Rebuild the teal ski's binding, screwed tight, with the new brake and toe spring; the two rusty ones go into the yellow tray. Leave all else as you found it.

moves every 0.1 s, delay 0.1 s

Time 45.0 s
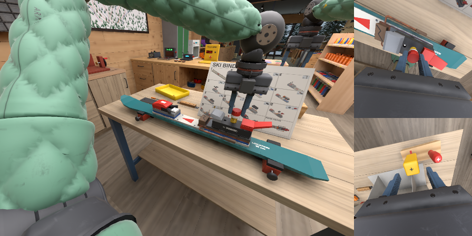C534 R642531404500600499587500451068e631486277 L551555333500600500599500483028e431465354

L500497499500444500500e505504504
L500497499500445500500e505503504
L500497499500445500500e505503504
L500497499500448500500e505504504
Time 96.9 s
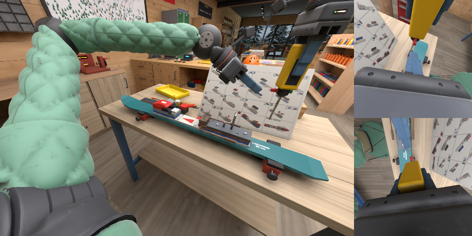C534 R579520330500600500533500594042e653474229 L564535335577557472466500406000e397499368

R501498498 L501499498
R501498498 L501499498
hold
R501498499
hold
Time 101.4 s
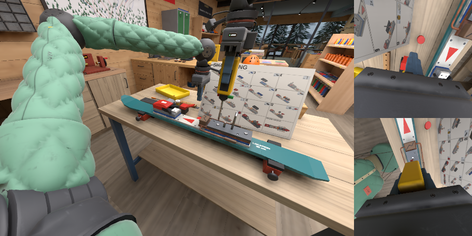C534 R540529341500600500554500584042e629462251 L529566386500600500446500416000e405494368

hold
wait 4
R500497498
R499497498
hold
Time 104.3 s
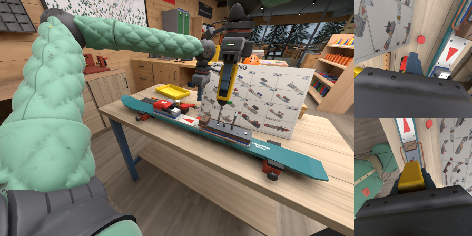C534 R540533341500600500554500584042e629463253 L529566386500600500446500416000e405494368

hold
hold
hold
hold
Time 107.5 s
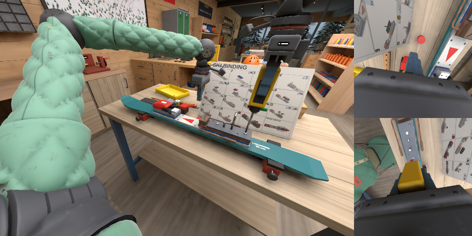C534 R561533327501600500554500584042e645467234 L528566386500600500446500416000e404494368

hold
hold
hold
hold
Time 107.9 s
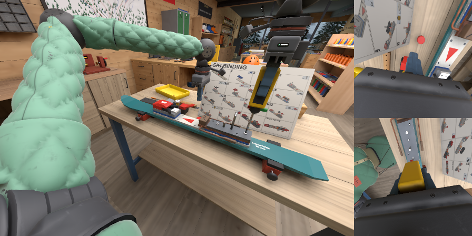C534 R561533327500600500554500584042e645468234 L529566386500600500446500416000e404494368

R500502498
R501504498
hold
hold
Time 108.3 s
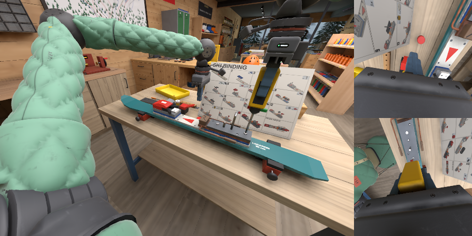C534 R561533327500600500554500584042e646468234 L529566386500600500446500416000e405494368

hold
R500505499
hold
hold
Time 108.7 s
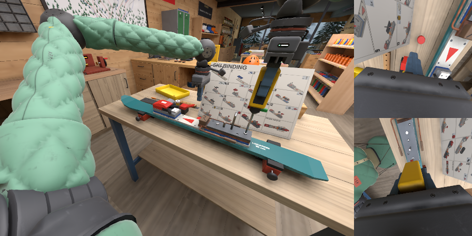C534 R561533328500600500554500584042e646468235 L529566386500600500446500416000e405494368

hold
hold
hold
hold
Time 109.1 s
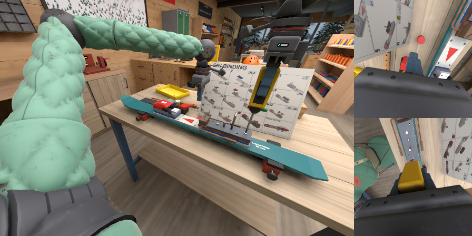C534 R561533328500600500554500584042e646468235 L529566386500600500446500416000e405494368

hold
hold
hold
hold
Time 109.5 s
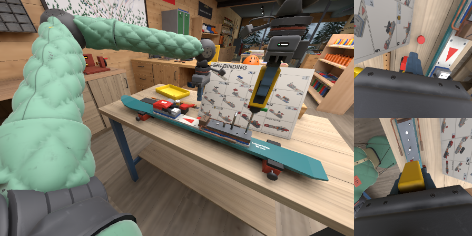C534 R561533328500600500554500584042e646468235 L529566386500600500446500416000e405494368

hold
hold
hold
hold
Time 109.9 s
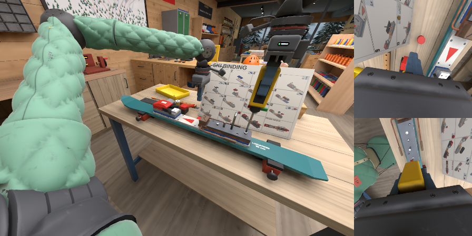C534 R561533328500600500554500584042e646468235 L529566386500600500446500416000e405494368

hold
hold
hold
hold
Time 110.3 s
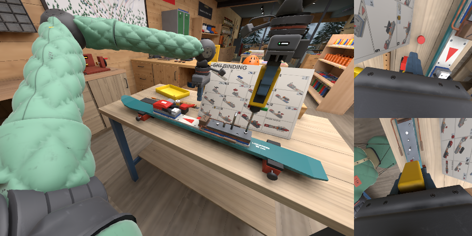C534 R561532328500600500554500584042e646468235 L529566386500600500446500416000e405494368

hold
hold
hold
R501504498
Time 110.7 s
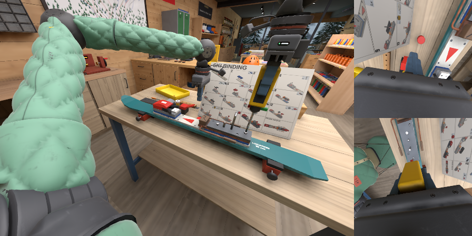C534 R561532328500600500554500584042e646468235 L529566386500600500446500416000e405494368

R501499499
R502494501
R504490504e498499504 L501497497500500500540
R510488507 L503493490500500500540
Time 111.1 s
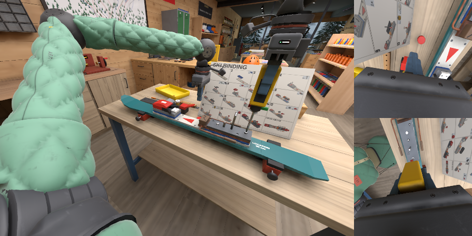C534 R561531328499600498554502584042e645468234 L529566386500600500446500416000e404494368

R516491508 L506488481500500500540e509496502
R528498507 L512483468500500500540e513491500
R539502506 L518480457500500500540e519484497
R548506506 L521479451500500500528e522480495
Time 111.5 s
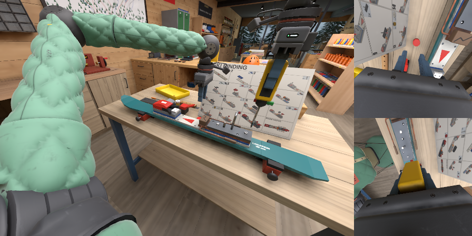C534 R571530332500600500554500584042e650471231 L533561376500600500446500416050e409489366

R552508506 L521479449e524479495
R551513506 L519482450e525480495
R547517507 L518483450e527480494
R542524506 L519486448e530480494
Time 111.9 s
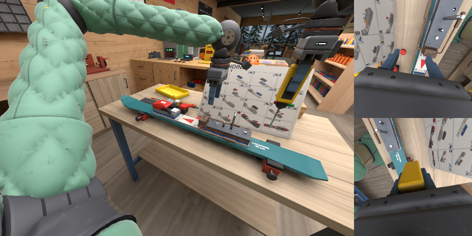C534 R592535336500600500554500584042e658479227 L541553356500600500446500416068e417479363

R534527504 L519490451e532481494
R521525502 L516500459e529492501
R508517500 L511511472e524511514
R501507500 L504527486e519521520
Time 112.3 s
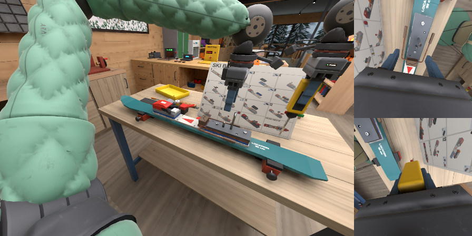C534 R604547338500600500554500584042e662486226 L548552337500600500446500416068e427475363

R498501501 L500540496e515521519
L498543499e514518516
L499537499e513515513
L499525499e510511509
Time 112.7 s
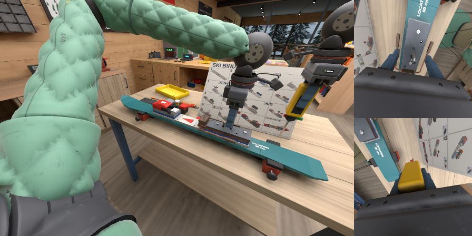C534 R604548338500600500554500584042e663486225 L549568335500600500446500416068e432481368

L499513499e507508506
L500504499e506505504
Le505504504
hold
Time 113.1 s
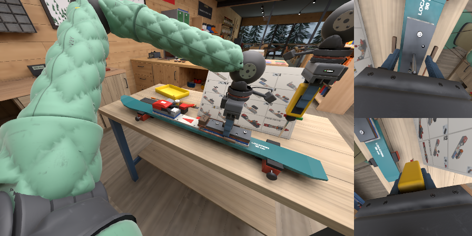C534 R604548338500600500554500584042e663486226 L549573335500600500446500416068e433482369

R499498499
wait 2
L499499500
R498498500 L498499500
hold
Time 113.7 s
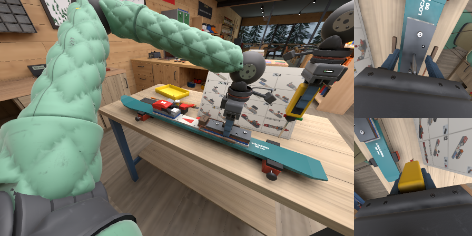C534 R604548338500600500554500584042e663486226 L549574335500600500446500416068e433482369

hold
hold
L500498499500500500460
L500498499500500500460
L499499499500500500460
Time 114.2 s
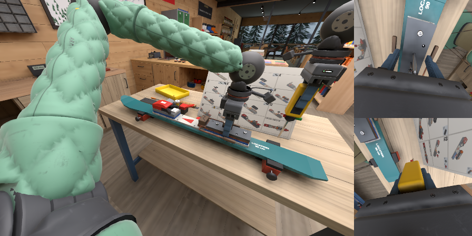C534 R604548338500600500554500584042e663486226 L549573335500600500446500416058e433482369

L499499500500500500490
L499499500500500500490
L499499499501500500490
hold
hold
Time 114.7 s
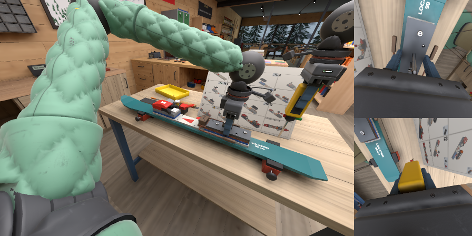C534 R604548338500600500554500584042e663486226 L549573335500600500446500416055e433482369

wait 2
L500496500
L500492500
L500483499500500500500
L499472500
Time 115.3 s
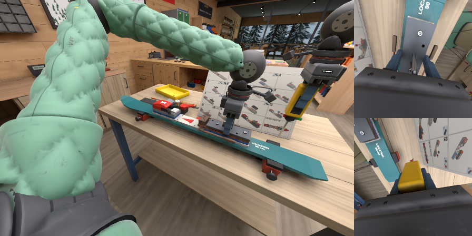C534 R604548338500600500554500584042e663486226 L549572335500600500446500416055e432481368

L499459505500497500500e491495494
L498448513500494500500e488494492
L498446523500491500500e487493492
L497449531500488500500e488493493
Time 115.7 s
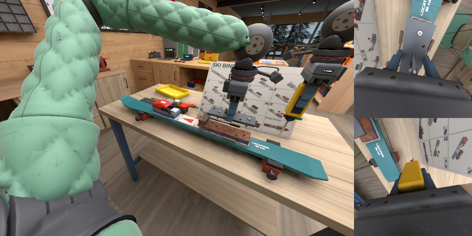C534 R604548338500600500554500584042e663486226 L548553339500600500452500413055e425477363

L497456537500485500500e492495494
R500498499 L497457542501484500500e494496495
L497462544501483500500
L496465546501481500500
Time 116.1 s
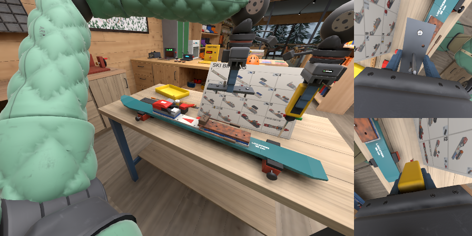C534 R604548338500600500554500584042e663486226 L547535356500600500472500404055e421474360

L496469547500481500500
L496471550500480500500
L497474553501479500500e511499502
L496478554501479500500e514500504
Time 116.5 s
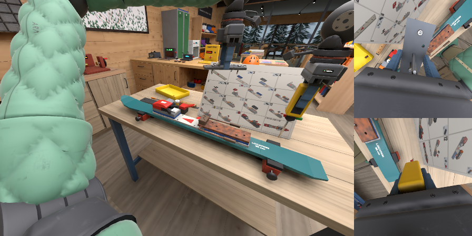C534 R604548338500600500554500584042e663486226 L546522377500600499501499400055e421472358

L496482554501479500500e516500505
L496484555501478500500e519503508
L497489556501477500500e521514517
L496493556501477500500e523516518
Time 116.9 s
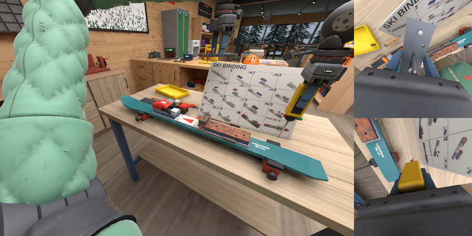C534 R604548338500600500554500584042e663486226 L544515401500600499532499405055e425474361

L496500559501477500500e525512515
L496505557501478500500e527509513
L497514554501478500500
L497522550501480500500
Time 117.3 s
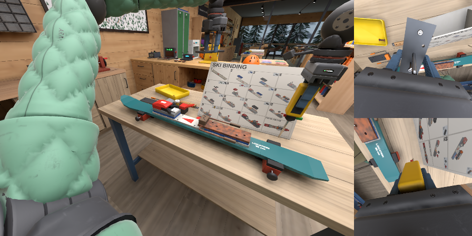C534 R604548337500600500554500584042e663486225 L542516426500600499562499422055e432477365

L497532545501482500500
L498541539501484500500
L499548529501488500500
L499552521500491500500
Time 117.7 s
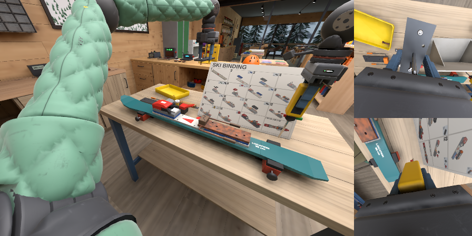C534 R604548337500600500554500584042e663486225 L541531445500600500580500440055e437484370

L499554513500494500500
L500555507
L500555502501499500500
L500551499
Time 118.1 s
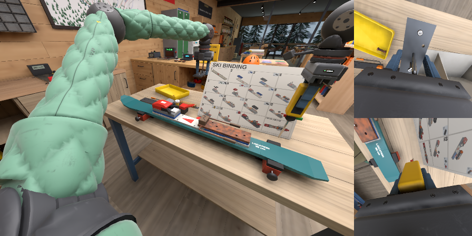C534 R604548337500600500554500584042e663486225 L541555450500600500584500446055e437492375

L500550498e506526514
L500550498
L500546499
L500537499
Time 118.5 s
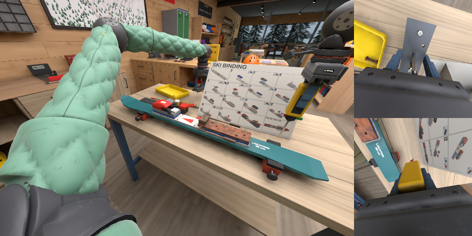C534 R604548337500600500554500584042e663486225 L541578450500600500584500446055e437500380

L500527498
L500518498
L500512498
L500509498
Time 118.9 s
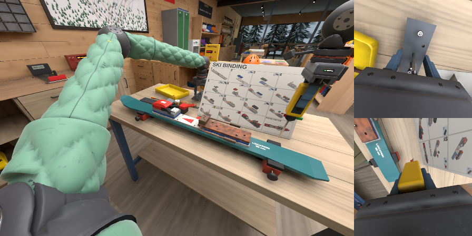C534 R604548337500600500554500584042e663486225 L541590450500600500584500446055e437504381

L500504499
L500500499
hold
hold
L500499499500500500513
